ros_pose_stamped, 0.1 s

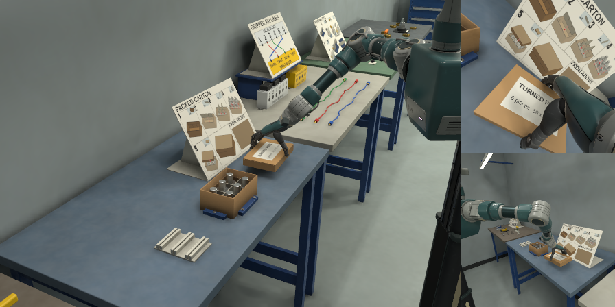R 442 -472 68, 0 0 -100, 89 -46 1, 96, tips 15 -23 117, 21 119 117, 4 119 118, -12 119 114, -28 109 99. Base. Camera 635 1235 878, -2 -90 -43, -100 2 0
pose: {position: {x: 0.4421, y: -0.4721, z: 0.0681}, orientation: {x: 0.854, y: 0.521, z: 0.001, w: 0.002}}
gripper: {position: 0.0960}
thumb: {thumb_x: 0.0154, thumb_y: -0.0228, thumb_z: 0.1167}
index: {index_x: 0.0210, index_y: 0.1192, index_z: 0.1167}
middle: {middle_x: 0.0042, middle_y: 0.1189, middle_z: 0.1185}
ring: {ring_x: -0.0125, ring_y: 0.1191, ring_z: 0.1140}
little: {little_x: -0.0284, little_y: 0.1091, little_z: 0.0989}
base: {forward: 0.0000, left: 0.0000, turn_left: 0.000}

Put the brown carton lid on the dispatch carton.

pose: {position: {x: 0.4638, y: -0.4376, z: 0.0984}, orientation: {x: 0.856, y: 0.517, z: 0.000, w: 0.002}}
thumb: {thumb_x: 0.0124, thumb_y: -0.0178, thumb_z: 0.1187}
index: {index_x: 0.0208, index_y: 0.1112, index_z: 0.1203}
middle: {middle_x: 0.0047, middle_y: 0.1117, middle_z: 0.1204}
ring: {ring_x: -0.0115, ring_y: 0.1161, ring_z: 0.1150}
little: {little_x: -0.0284, little_y: 0.1090, little_z: 0.0990}
base: {forward: 0.0000, left: 0.0001, turn_left: 0.000}
